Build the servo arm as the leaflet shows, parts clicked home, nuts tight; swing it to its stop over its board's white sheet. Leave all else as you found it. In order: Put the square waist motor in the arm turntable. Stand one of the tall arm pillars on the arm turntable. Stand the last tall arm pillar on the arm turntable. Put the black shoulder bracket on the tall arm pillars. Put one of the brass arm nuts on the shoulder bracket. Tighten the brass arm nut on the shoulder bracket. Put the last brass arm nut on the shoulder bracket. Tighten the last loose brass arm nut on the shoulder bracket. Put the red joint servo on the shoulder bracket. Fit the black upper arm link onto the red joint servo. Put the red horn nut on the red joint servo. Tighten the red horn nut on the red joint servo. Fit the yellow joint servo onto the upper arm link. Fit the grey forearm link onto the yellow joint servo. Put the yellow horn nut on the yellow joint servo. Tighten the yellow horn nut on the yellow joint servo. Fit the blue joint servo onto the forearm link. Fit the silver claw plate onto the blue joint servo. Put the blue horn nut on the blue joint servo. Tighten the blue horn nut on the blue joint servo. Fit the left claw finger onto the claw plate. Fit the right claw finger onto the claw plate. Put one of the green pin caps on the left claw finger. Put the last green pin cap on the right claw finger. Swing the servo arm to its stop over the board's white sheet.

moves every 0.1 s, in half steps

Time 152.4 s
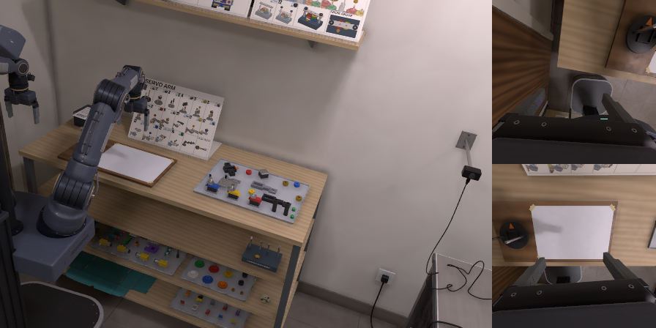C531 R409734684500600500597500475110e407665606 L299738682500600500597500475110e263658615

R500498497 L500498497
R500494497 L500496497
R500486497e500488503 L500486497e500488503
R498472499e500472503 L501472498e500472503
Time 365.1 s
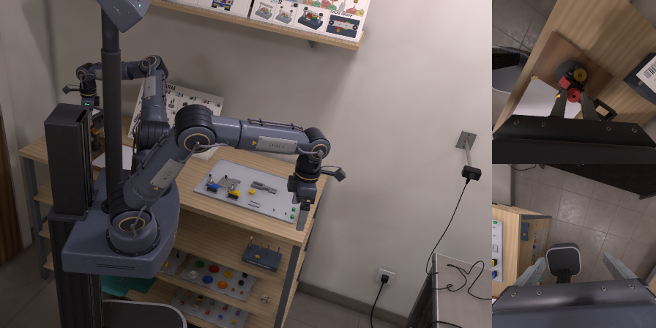C531 R561696510500600500500500400110e485626493 L358747707499600500492500600026e430668684

L500498497500606500500
L500498497500604500500
L500498497498606499500
L500498497498606499500e490488493
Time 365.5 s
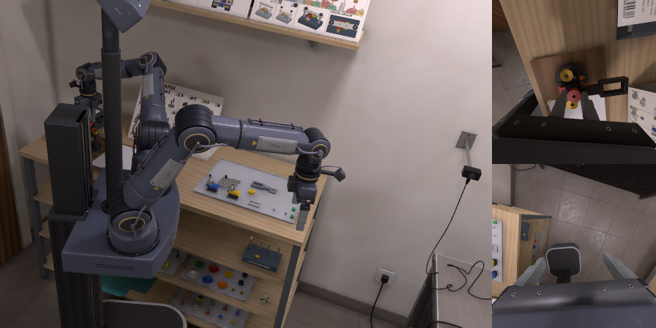C531 R561696510500600500500500400110e485626493 L358747707500600500558500582026e428664682

L500498497500604500500
L500498497500604500500
L500498497500604500500
L500498497500606500500e492488491
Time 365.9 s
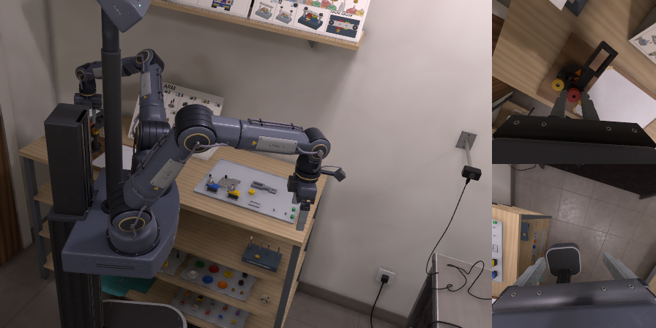C531 R561696510500600500500500400110e485626493 L358747707500600500600500506026e426660680

L500498497500602500500
L500498497500602500500
L498498496500604500500
L498500496500606500500
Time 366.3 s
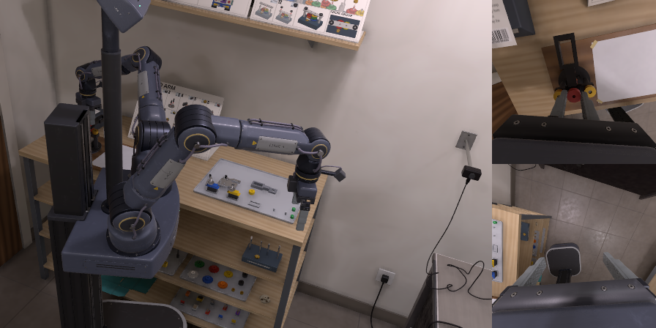C531 R561696510500600500500500400110e485626493 L358747707500600500576500435026e423658678

L500500497500606500500
L500500497500606500500e492490491
L500500497500596500514
L500498497500558500508
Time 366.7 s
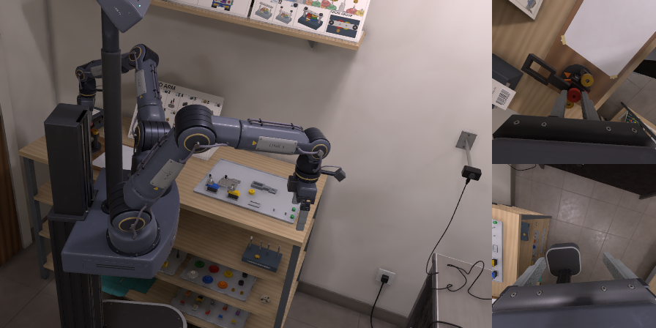C531 R561696510500600500500500400110e485626493 L358747707500600500509500400026e421655676

L500498497500522500500
hold
L498498499500492500500
L498498499500456500500
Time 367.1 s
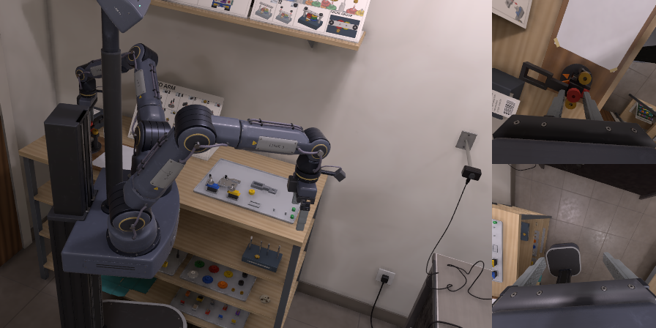C531 R561696510500600500500500400110e485626493 L358747707500600500501500400034e421655675

L498500499500418500500
L500500497500398500500
L500500497502394501500
L500498497502398501500e515514514
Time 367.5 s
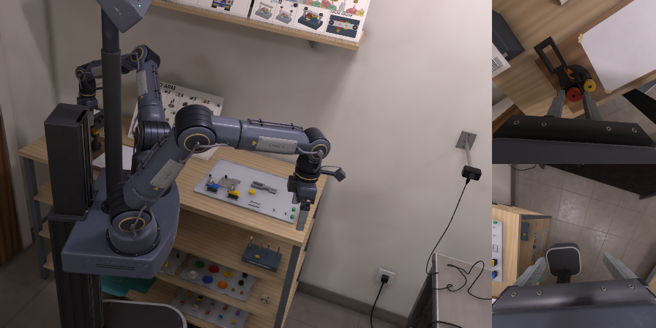C531 R561696510500600500500500400110e485626493 L358747707500600500557500418034e423657677

L498498499500396500500
L500498500501394498500
L498500499501394498500
L500500497500396500500
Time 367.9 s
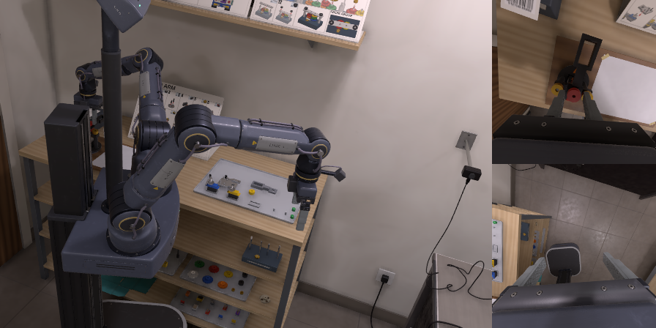C531 R561696510500600500500500400110e485626493 L358747707500600500600500493034e425660680

L500498497500398500500e515520514
L500498497500396500500
L500500497500396500500
L498498499500396500500
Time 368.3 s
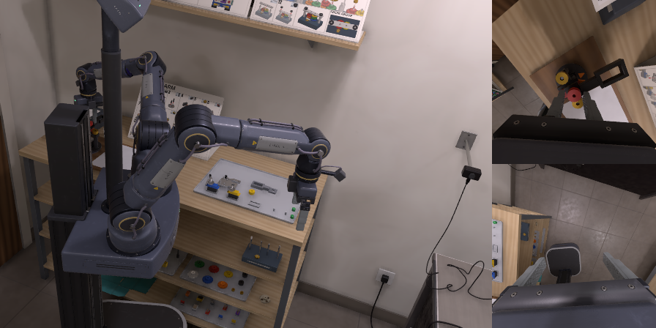C531 R561696510500600500500500400110e485626493 L358747707499600500576501565034e428664682

L498498499501396498500
L498498499501396498500e507522510
L498498496500398500500
L500500497500396500500
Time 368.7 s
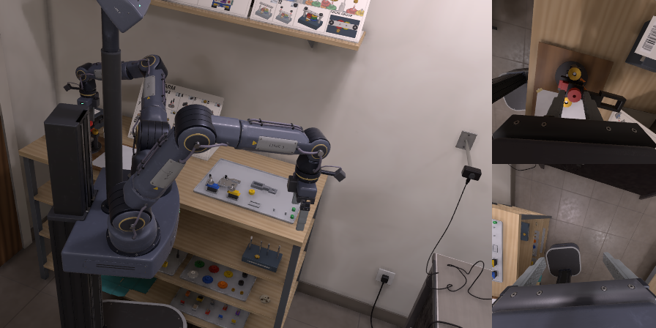C531 R561696510500600500500500400110e485626493 L358747707500600500518500598034e430668684

L500500497500396500500
L500500497500396500500
L498498499500398500500e507520508
L498498499500394500500
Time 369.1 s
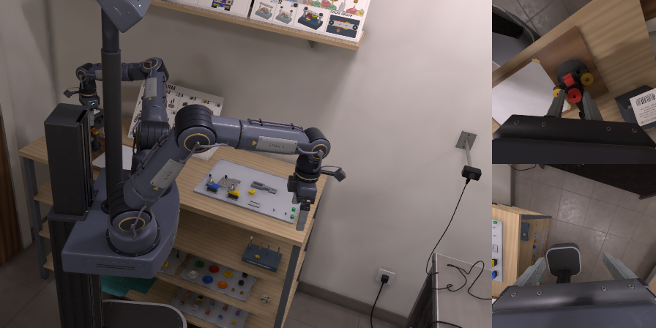C531 R561696510500600500500500400110e485626493 L358747707500600499435500576034e431671686

L500500497500396500500
L500498497502398501500
L500498497502398501500e505516506
L498498499500396500500
